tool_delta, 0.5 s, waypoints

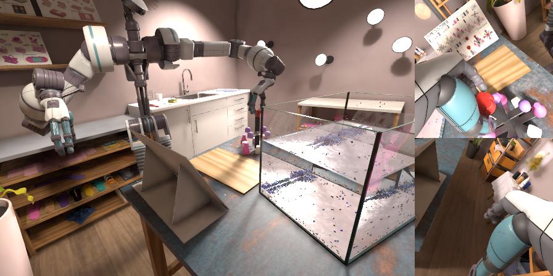R -525 218 643, 0 100 0, 47 0 -88, 119, tips 21 -14 152, 30 130 154, 6 130 155. L 267 230 1045, 0 100 2, 78 -1 63, 57, tips 21 -19 153, 30 -97 155, 6 -97 155. Camera 470, -2 34 94, 100 7 0

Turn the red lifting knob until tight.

R500500500500500500500t500500500i500500500m500500500 L501497499502499411499t500500500i500500500m500500500
